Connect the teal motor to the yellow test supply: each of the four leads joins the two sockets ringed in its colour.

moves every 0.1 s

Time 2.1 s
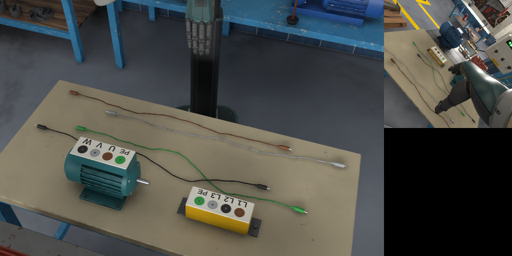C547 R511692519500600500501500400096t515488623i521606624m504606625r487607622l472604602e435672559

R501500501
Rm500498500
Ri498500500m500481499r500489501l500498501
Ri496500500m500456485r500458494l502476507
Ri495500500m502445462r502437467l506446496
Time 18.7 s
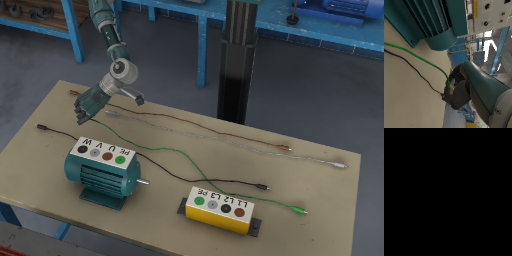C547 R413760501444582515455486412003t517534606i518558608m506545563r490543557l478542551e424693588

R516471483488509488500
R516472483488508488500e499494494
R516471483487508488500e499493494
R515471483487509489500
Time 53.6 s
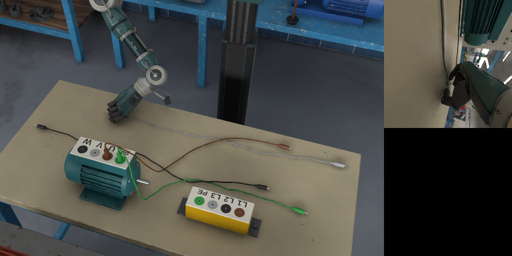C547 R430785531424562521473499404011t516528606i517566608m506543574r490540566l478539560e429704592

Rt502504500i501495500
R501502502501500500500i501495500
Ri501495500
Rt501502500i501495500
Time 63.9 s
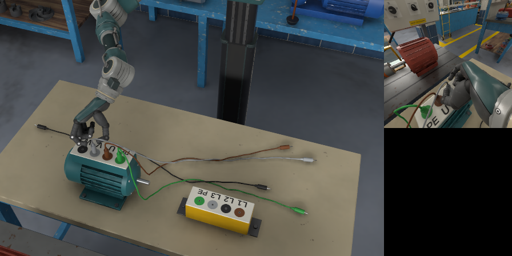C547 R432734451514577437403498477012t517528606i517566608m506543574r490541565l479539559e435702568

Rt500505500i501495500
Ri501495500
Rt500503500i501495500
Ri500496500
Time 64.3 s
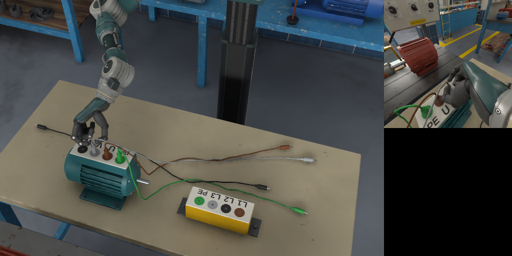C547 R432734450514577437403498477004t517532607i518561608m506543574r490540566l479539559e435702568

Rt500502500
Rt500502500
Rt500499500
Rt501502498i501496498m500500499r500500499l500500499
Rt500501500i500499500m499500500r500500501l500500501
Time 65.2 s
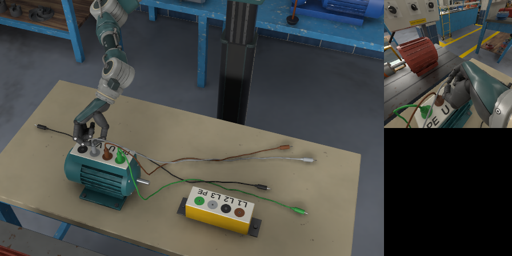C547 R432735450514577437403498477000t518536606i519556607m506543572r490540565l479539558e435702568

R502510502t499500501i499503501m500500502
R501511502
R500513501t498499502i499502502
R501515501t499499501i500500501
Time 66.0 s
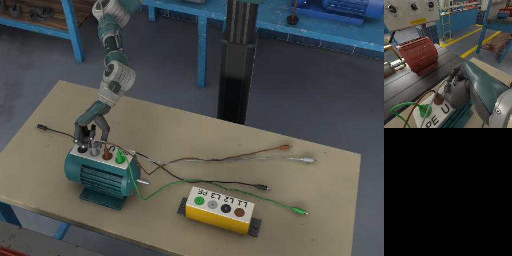C547 R432738450514576436403498476000t520537604i520557606m506544572r490540563l479539557e436704568

Rt499508497m500500497r500500497
R501512501i500492497m500500497r500500497l500500498
R501508501t499506498i500494498l500500499
R501504501t499502499i500498499m500500501r500500501
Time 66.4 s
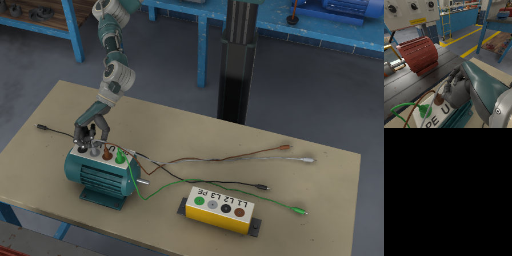C547 R432738450514576437403498476000t520537604i519556605m506544568r490540560l479540555e436704568

R501501502t500499500i501501500m500500502l500500501
R501500502t500498500i500502500
Rt500498500i500503501
Rt500497501i500503501
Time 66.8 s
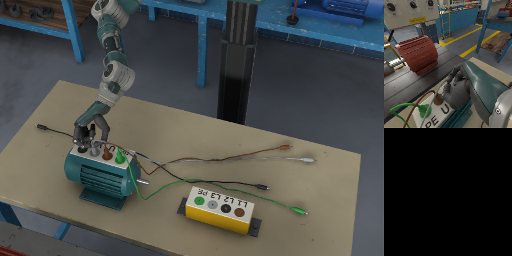C547 R432738450514577437403498477000t521536604i520558605m506544570r490540562l479540555e436704568

Rt499494502i500507501m500500501r500500501l501500501
R502499501t498492503i499506501m500500502r500500502l500500502
Rt496492503i498505501m500500503l500499502
Rt497497500i498502501m500500503r500500502l500500502
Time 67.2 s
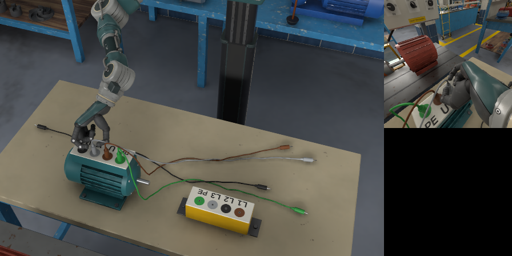C547 R432738450514577437403499477011t519528607i519565607m506543572r490540563l479539557e436704568

Ri499501501r500500502l500500502
hold
R502498501t500501500r500500501
hold
hold
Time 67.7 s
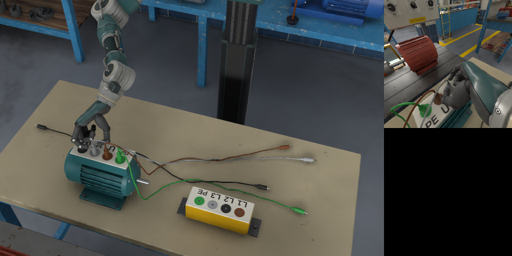C547 R432738450514577437403498477012t517528606i518566608m506543574r490540566l478539559e436704568

hold
R500499503
R500498507e496496505
R499495513e493495510
R497493518t500498500i500502500e490494515
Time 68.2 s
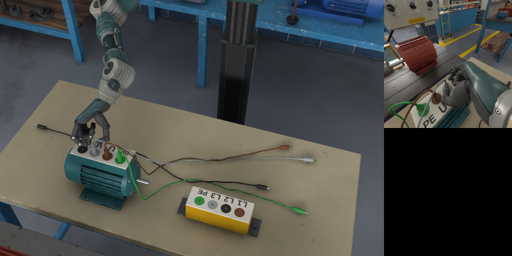C547 R432737453514577437403498477011t517528606i518566608m506543574r490540566l478539559e434702570

R494493523502499502500
R492493527504498503500
R490493529506496505500
R488494530508494508500
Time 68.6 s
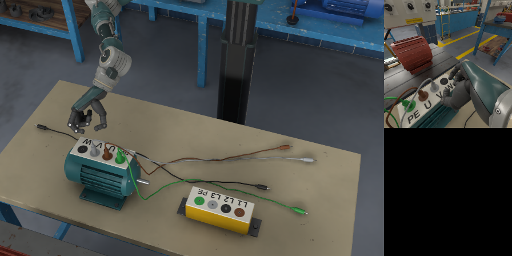C547 R428734464512580442404495474014t517526606i518568608m506543574r490540566l478539559e428698579

R486495530511493510500
R485496530513493511500
R485496530513492511500
R485497531513492511500
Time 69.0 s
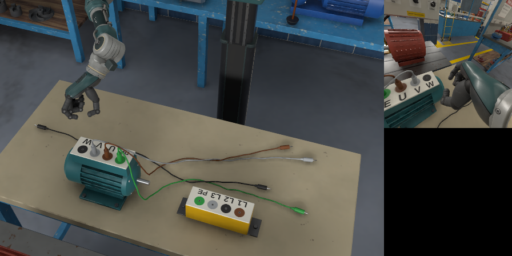C547 R421733477504590457409486462014t517526606i518568608m506543574r490540566l478539559e424691588

R485497531513492511500
R485497530513492512500
R485497530513492512500
R485498530513492511500
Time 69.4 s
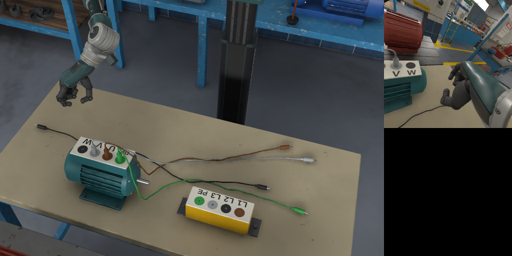C547 R414732491492597475417480448014t517526606i518568608m506543574r490540566l478539559e421685597

R485499529513492511500
R484501528513492512500
R483506523513492512500
R481512518513493512500
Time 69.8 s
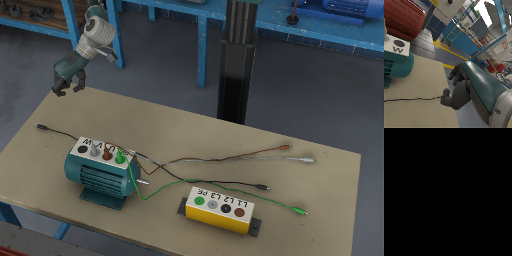C547 R407732502479597490426478436014t517526606i518568608m506543574r490540566l478539559e419680604

R479519513513493511500
R479523509513492511500
R478526507513492512500e501505493
R477527506512492512500
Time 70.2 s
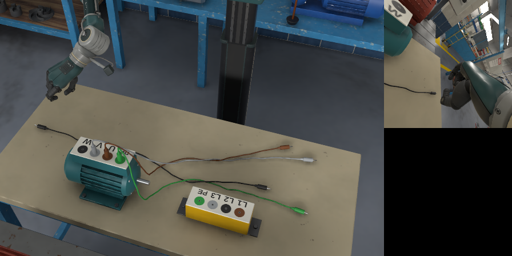C547 R395743507462592507439481423014t517526606i518568608m506543574r490540566l478539559e420681603

R477527506512492512500
R478528506513492512500
R477527506512492512500
R477527506512492512500
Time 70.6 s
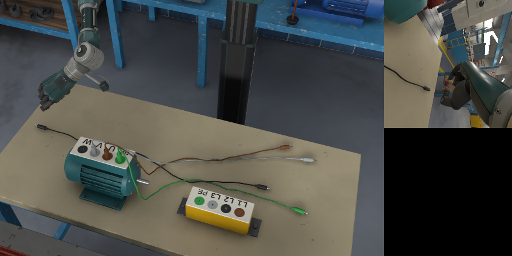C547 R384754510445582518452487414014t517526606i518568608m506543574r490540566l478539559e421685599

R477528507513492512500
R479528506512493511500
R481527505510494510500
R484526505509494509500
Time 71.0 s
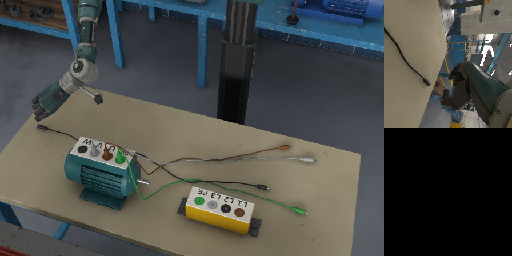C547 R374766513431568525462496407014t517526606i518568608m506543574r490540566l478539559e423692595

R489524504506495506500
R494519503504497504500
R498513502
R501508501
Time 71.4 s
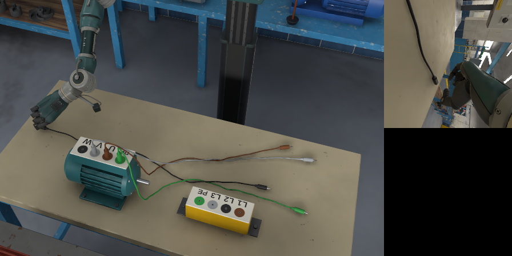C547 R370775514426561526467500406014t517526606i518568608m506543574r490540566l478539559e425697591

hold
R502500500
Re500498496
hold
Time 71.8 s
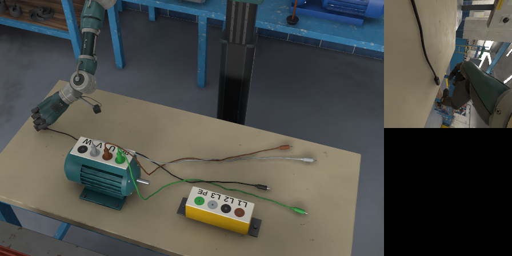C547 R370776514426562526467500406014t517526606i518568608m506543574r490540566l478539559e425697591

hold
R501502501
R501506501500499500500
R501511500
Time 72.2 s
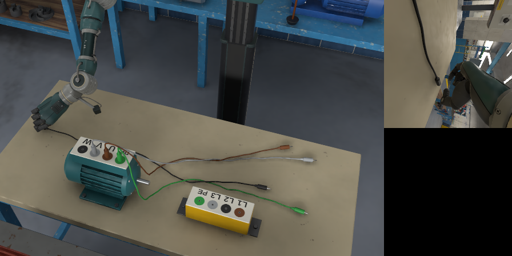C547 R370777514426562526467500406014t517526606i518568608m506543574r490540566l478539559e426697590

R500515500500499500500
R500515500
R501513501500499500500
R501509501
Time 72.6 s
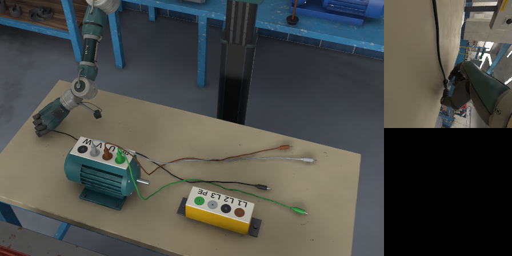C547 R369784514425562525469500405014t517526606i518568608m506543574r490540566l478539559e428701588

R502506501
hold
hold
Rt501502500i500497500
Rt501505500i500495500
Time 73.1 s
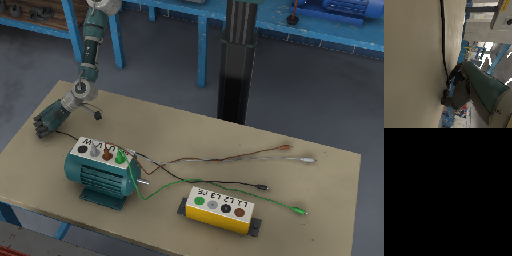C547 R369785514425562525469500405014t517526606i517568608m506543574r490540566l478539559e428702587

hold
Ri501495500
Ri501495500
R501501501i501495500
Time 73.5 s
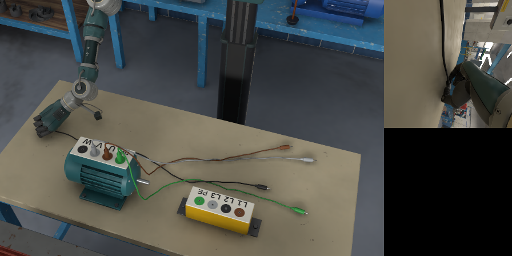C547 R369785513425562525469500405007t517531606i518562608m506543574r490540566l478539559e428702587

Rt500502500i500495500
Rt500503500i500495500
Rt500504500i500495500
Rt500499500i500499500
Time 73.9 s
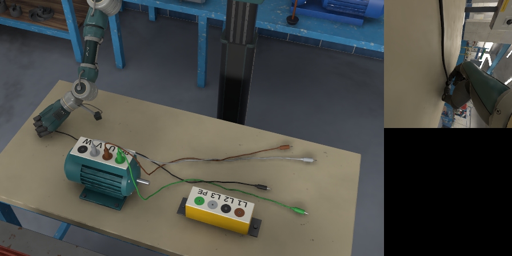C547 R369785513425562525469500405003t517533606i518559608m506543574r490540566l478539559e428702587

Rt501501499i501498498
Rt501504498i501495497m500500497r500500497l501500498
R502501502t501506497i501494497
R502499502t501504498m500500497r500500497l501500497
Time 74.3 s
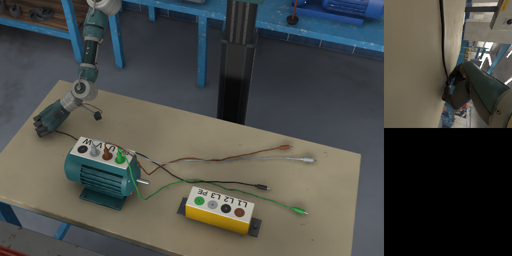C547 R369785513425562525469500405002t517534605i518559607m506544571r490540563l479539558e428702587

R502497502t501505498i501494498m500500497r500500497
R502493501m500500497l500500498
R501487501t500503499i501496498m500500497r500500497l500500498
R501481501t500501499i501497499m500500497l500500498
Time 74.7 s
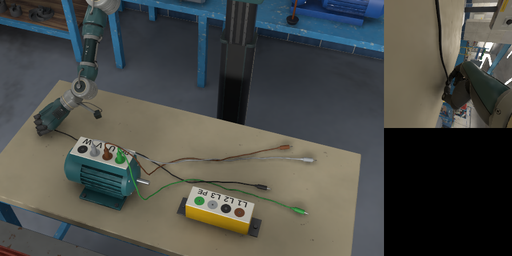C547 R369783514425562525469501405002t518534606i518558608m506544568r491540561l479540555e427700588

R501479501r499501498l500501498
R501482501i500497499m500501499
R501488500l500501500
R501494500
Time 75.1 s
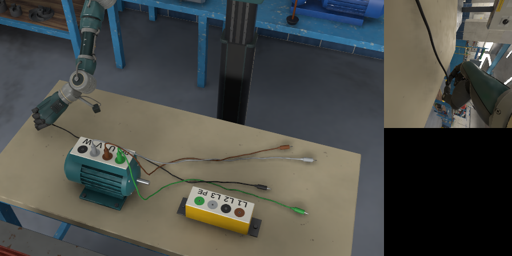C547 R369776514425562525469500405003t518534606i518559608m506544566r490541559l478541553e425697591

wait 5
R501499501
hold
hold
hold
R503496500498501499500t500503498i501495497r500501500
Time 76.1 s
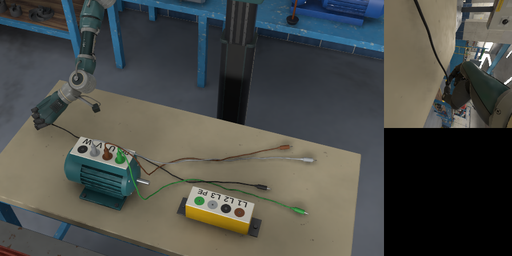C547 R369776514425562525469500405003t518534606i518559608m506544566r490541559l478541553e425696591

R505493498497502498500t500505498i501494497m500500499r500501499l500500499
R508488496495503496500t500506498i501493497m500500498l500501498
R512482493493504493500r500501498
R515476490490506491500m500500498
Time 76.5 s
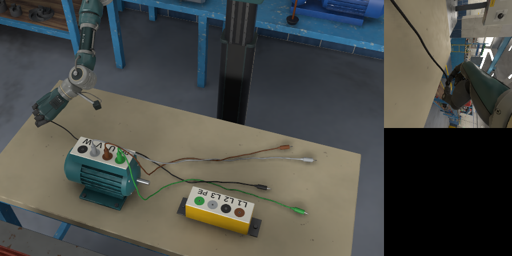C547 R373770511432570523464495407002t517534606i518558608m506544564r490542557l478542552e424694593

R517473488488508489500
R518472488488509489500e495487501
R519471487488508488500e496489503
R519471487487508488500e497491503
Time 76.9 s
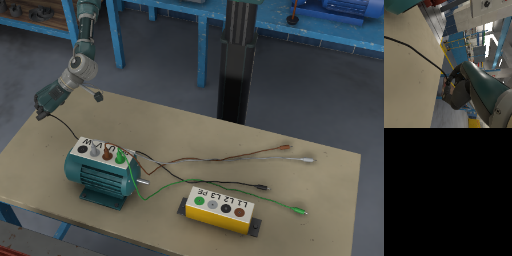C547 R381759505447583516451485414002t517534606i518558608m506544563r490542557l478542552e422689594

R519472488487508488500e497491502
R519472488487508488500
R518471488488508488500
R518471488488508488500
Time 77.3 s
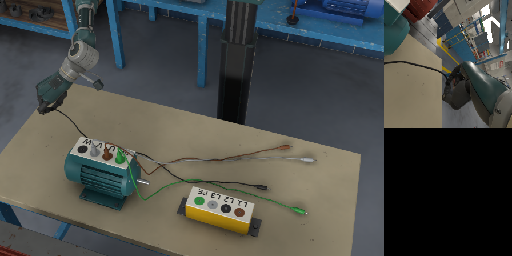C547 R389748499464593505438480424002t517534606i518558608m506544563r490542557l478542552e421686596

R519472488487509489500
R519472488487509489500
R519472489488508488500
R518472488488508488500
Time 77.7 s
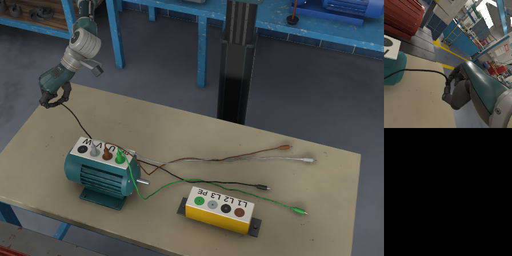C547 R397736493480598490426479437002t517534606i518558608m506544563r490542557l478542552e421684596

R519474488487508488500
R519477485487508488500
R519481483487508488500
R520487478487508489500
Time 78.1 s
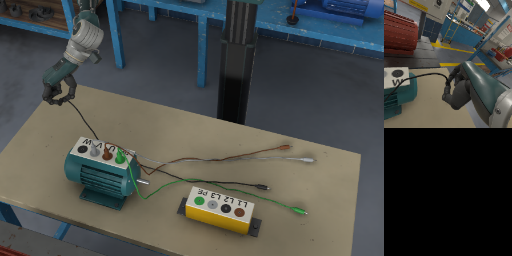C547 R405727485495596473415481450002t517534606i518558608m506544563r490542557l478542552e421684594

R521492474488508489500
R521497471488508488500
R521500469487508488500e508513478
R521502468487509489500e509513477
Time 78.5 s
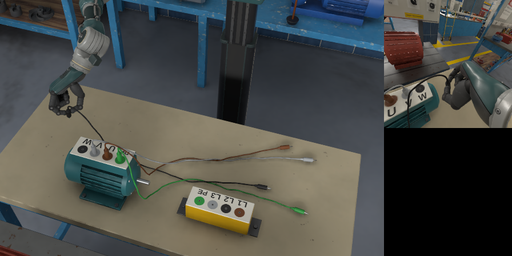C547 R414726471507589456407489464002t517534606i518558608m506544563r490542557l478542552e423690586

R521501468487508489500
R520503471489507490500
R517504474490506491500
R513505479493505494500
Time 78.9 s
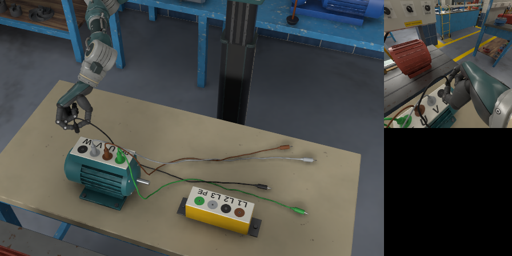C547 R421728458514580441403498474002t517534606i518558608m506544563r490542557l478542552e428696576

R510505485495503496500
R506503491
R504502496
hold
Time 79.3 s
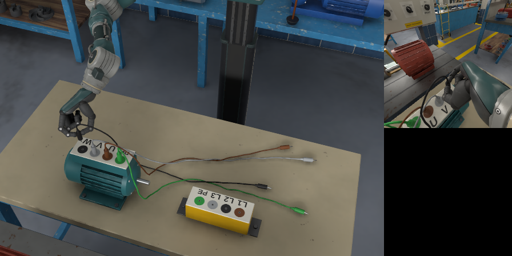C547 R423730454515578439403500476002t517534606i518558608m506544563r490542557l478542552e431698572

hold
R501499501
hold
hold
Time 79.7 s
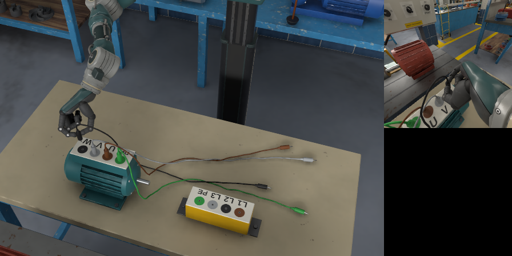C547 R423730455515578439403500476002t517534606i518558608m506544563r490542557l478542552e431699572

R502501500
R501503500
R501507500499500501500
R501510500498500501500
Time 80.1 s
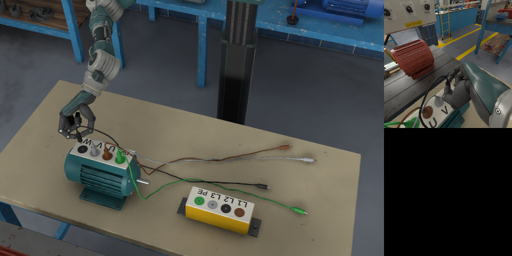C547 R422732454514577438403499476002t517534606i518558608m506544563r490542557l478542552e431699572

R502511500
R501511500499501501500
R501510500
R501508501
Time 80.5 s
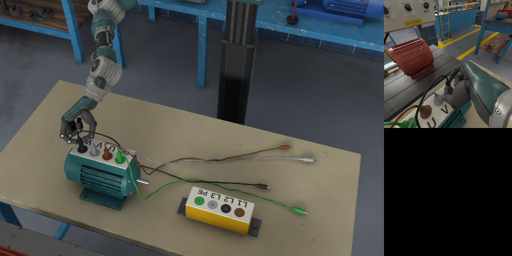C547 R422737454513577437403498477002t517534606i518558608m506544563r490542557l478542552e433702572

R502505501
R502503501
hold
R501501501
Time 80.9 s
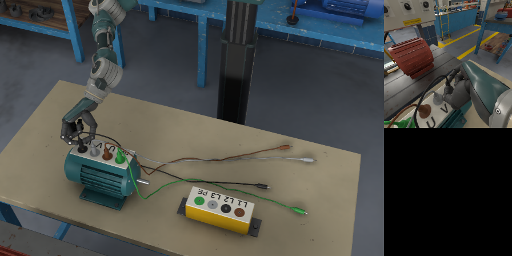C547 R422738454513577437403498477002t517534606i518558608m506544563r490542557l478542552e433703572

hold
Ri502492495m500501500r500501499l500500499
Rt501508497i502491495
Rt501509496i502490494
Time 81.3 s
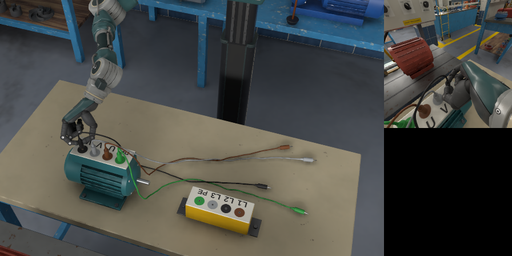C547 R422738454513577437403498477003t518534606i519558608m506545563r490543556l478542551e433703572

Rt501510495
R502502501t501516492i503485490r500500501l501500501
R502504501t502520488i504480486
R502505501t503523486i505478484
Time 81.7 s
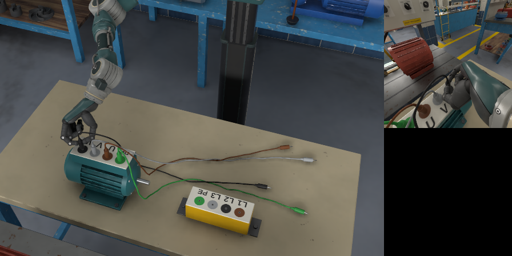C547 R422738454513576437403497477003t518534606i519558608m506545563r490543557l478542551e433703573

R502506501t503524485i505478483r500500499
R501506501l500500499
R502505501
R502502500
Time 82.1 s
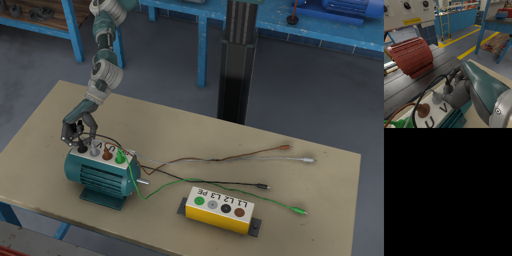C547 R422739454513576437403497477003t518534606i519558608m506545563r490543556l478542551e433703573

R502500500t501519489i503482488
R501499500t500507497i501493497
Rt500499500i500501500
hold
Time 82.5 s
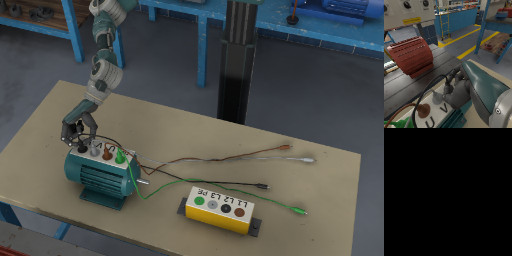C547 R422739454513577437403498477004t518533606i519559608m506545563r490543556l478542551e433703572

Rt500498500i500502500
R502499501t500497501i500502500
Rt500497500i499502500
Ri499503500m500500501r500500501l500500501
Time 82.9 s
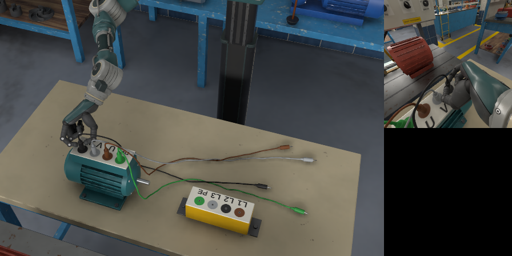C547 R422739454513577437403498477008t518530607i518561608m506545563r490543556l478542551e433703572

R502497501i499503500m500499505r500498504l501497503
R501493500t499498500i499504500m500498507r500499504l501498505
R501488500m500498508r500498506l500499503e497492498
R501487500m500500506l500501504
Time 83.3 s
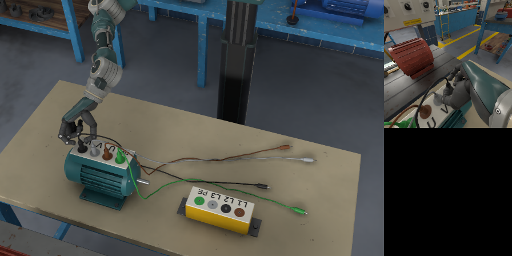C547 R422736454513577437403498477011t517528607i517565608m506543571r490541562l478540555e433702572

R502489501m500500504r500500503
R502493501r500500502
Rr500500502l500500502
hold
Rt500503500i500497500r500500502l501499502
